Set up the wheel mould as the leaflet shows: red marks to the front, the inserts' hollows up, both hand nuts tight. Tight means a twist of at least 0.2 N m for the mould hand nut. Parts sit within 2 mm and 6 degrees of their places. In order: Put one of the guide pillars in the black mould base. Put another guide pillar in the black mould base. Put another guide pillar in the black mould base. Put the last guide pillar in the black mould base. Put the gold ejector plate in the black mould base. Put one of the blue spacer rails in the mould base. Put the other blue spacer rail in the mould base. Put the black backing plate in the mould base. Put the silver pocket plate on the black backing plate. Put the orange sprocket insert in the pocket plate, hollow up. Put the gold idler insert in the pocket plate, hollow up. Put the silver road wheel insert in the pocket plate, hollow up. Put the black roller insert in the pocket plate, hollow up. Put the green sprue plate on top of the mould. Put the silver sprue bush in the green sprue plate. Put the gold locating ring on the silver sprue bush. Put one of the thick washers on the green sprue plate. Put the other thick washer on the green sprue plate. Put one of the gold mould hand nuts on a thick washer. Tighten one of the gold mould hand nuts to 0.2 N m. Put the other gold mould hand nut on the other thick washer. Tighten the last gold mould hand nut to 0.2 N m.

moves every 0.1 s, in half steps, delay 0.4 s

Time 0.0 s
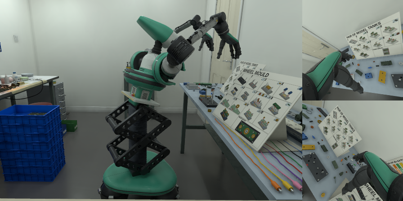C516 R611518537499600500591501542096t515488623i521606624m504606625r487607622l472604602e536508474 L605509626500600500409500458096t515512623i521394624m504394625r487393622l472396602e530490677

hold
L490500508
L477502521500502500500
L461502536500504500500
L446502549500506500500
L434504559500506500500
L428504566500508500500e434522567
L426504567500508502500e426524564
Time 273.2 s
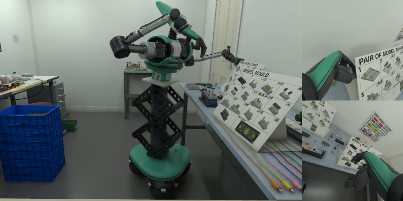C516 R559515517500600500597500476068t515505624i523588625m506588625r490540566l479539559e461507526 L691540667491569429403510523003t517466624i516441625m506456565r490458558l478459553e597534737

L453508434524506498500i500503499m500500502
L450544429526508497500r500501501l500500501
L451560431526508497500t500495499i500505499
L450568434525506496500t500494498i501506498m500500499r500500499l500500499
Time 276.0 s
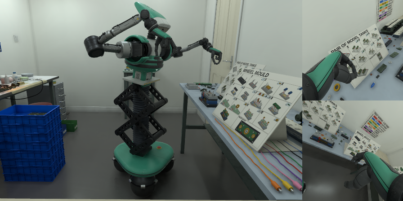C516 R516515528500600500597500476068t515505624i523588625m506588625r490540566l479539559e416507538 L628534651497592461407512536003t515467624i516441625m507456566r490458558l478459553e561517748

hold
hold
hold
hold
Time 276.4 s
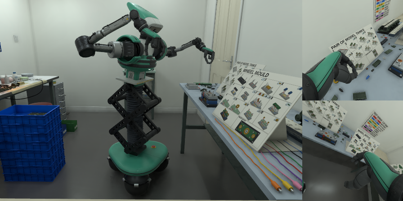C516 R509515530501600500597499476068t515505624i523588625m506588625r490540566l479539559e411507540 L621534653497592461407512535003t515467624i516441625m507456566r490458558l478459553e556517750

hold
hold
hold
hold
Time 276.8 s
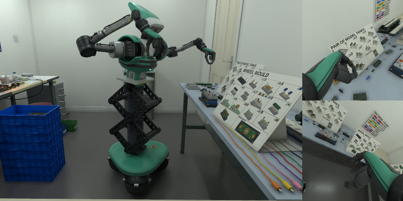C516 R509515530500600500597500476068t515505624i523588625m506588625r490540566l479539559e411507539 L621534653497592461407512536003t515467624i516441625m507456566r490458558l478459553e555517750

L491516491504502498500
L485536481508502498500
L478556471512502496500
L471570463515504494500
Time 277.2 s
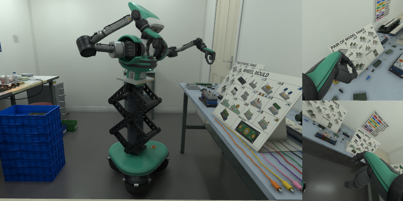C516 R510515530500600500597500476068t515505624i523588625m506588625r490540566l479539559e411507539 L622535653497592461407512536003t515467624i516441625m507456566r490458558l478459553e556517750

L467580456517504493500
L465586453519504494500t501496499i501505498m500500501r500500501l501500501
L464588454520506491500t501495499i501506498l501500500
L463590452520506491500t501493499i501507498m500500499r500499499e562428435
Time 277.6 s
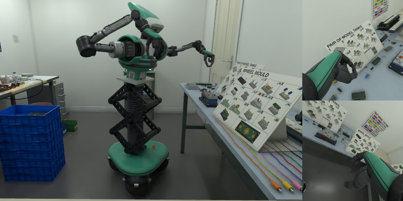C516 R510515530500600500597500476068t515505624i523588625m506588625r490540566l479539559e411507539 L618544649498595468408511538003t515467624i516441625m507456566r490458558l478459553e557514749

L463590452519506492500t501492498i501508498m500499498l500499498e569442417
L463588452517506493500t500491497i501509497m500500497r499499498
L469582460514504492500t501490497i502510497m500499498r499499498
L476574468511504494500i502510496
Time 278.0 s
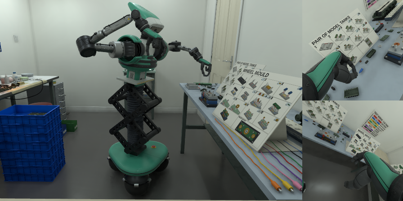C516 R510515530500600500597500476068t515505624i523588625m506588625r490540566l479539559e411507539 L610563640503598482410510543003t516467624i516442625m507456567r490458559l479460554e568498739

L485558481t501489497l500500499e532504437
L494542494501500497500i501510496m500500499r500500499e518498458
L500522500t501491497i501508497
L500506500500500500500t500494499i500505499
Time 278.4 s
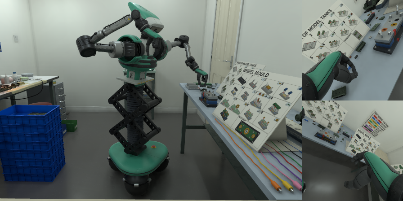C516 R510515530500600500597500476068t515505624i523588625m506588625r490540566l479539559e411506539 L602582631507600494413509548003t516466624i516442625m507455564r490457557l478459552e581493719

Lt500496499i500504499m500501502r500501501l501500501
Lm500501503r500501502l501501502
Lr500501503
Lm500500502l500501502
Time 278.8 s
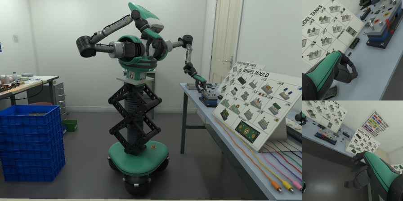C516 R510515530500600500597500476068t515505624i523588625m506588625r490540566l479539559e412507539 L601590630508600495413510549003t516467624i516442624m507455563r490457556l478459551e584493713

hold
hold
L501504502
L501510502502500499500
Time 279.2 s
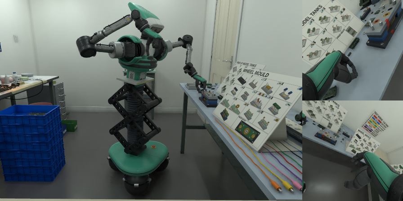C516 R510515530500600500597500476068t515505624i523588625m506588625r490540566l479539559e412507539 L601589630508600495413509549003t516467625i516442625m507456565r490458558l479459553e584493713

L501514502
L502512499
hold
hold
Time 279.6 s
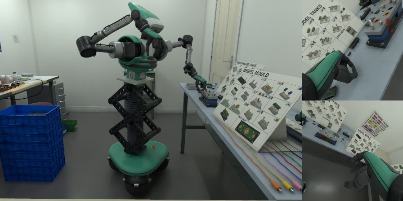C516 R510515530500600500597500476068t515505624i523588625m506588625r490540566l479539559e412507539 L601591630508600495413509549003t516467625i516442625m507456566r490458559l478460554e584493713

hold
hold
L500502500
L500504500
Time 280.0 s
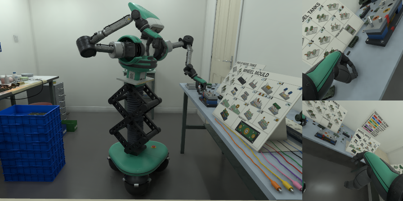C516 R510515530500600500597500476068t515505624i523588625m506588625r490540566l479539559e412507539 L601592630508600496413509549003t516467625i516442625m507456566r490458559l478460554e585494712

hold
Lt500494498i501506498
Lt500495499i501505499
Lt500494498i501506498
Lt500495499i500505499
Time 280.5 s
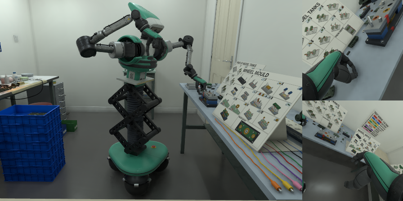C516 R509515530500600500597500476068t515505624i523588625m506588625r490540566l479539559e412507539 L601593630508600495413509549003t516467624i516442625m507456566r490458559l478460554e585494712

Lt500498499i500502499
Lt500501500i500499500
Lt500502500i500499500
Lt500503500i500498500
